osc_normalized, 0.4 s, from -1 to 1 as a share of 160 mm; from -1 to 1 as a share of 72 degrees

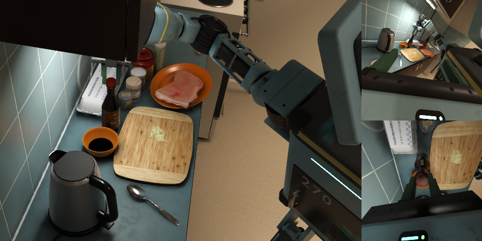R 322 -671 212, 3 -1 -100, -81 58 -2, 28. L 381 87 378, -15 -99 -7, -95 13 27, 110. Camera 848 180 992, -52 -52 -68, -78 62 12

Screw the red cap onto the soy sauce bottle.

[-0.004, -0.001, -0.003, 0.000, 0.000, 0.000, 0.08, 0.000, 0.000, 0.000, 0.000, 0.000, 0.000, -1.00]
